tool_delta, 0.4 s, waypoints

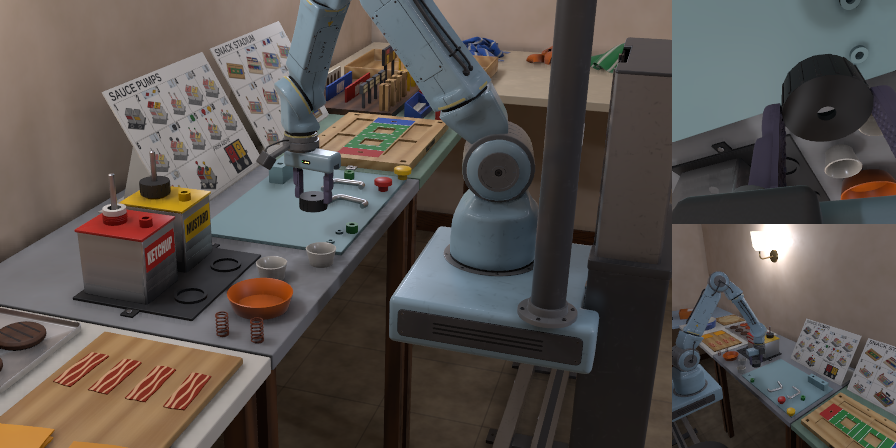R -69 599 1632, 0 100 -1, 86 0 -51, 53. Base. Camera 688, 0 38 93, 100 1 0

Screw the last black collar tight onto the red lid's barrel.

R473488448500501417494 B500500500
